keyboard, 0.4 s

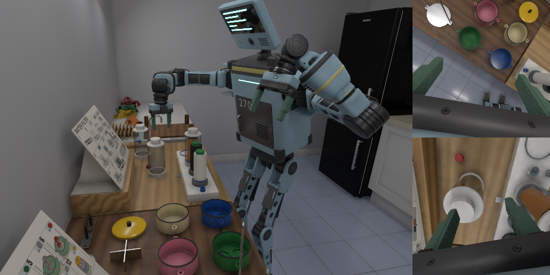R -222 404 1292, -1 100 0, 84 1 54, 70. L 189 198 799, -38 90 -23, -53 -1 85, 110. Base. Camera 654, 0 33 94, 100 -1 0

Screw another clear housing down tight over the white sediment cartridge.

R> a23 f14 s35 q4
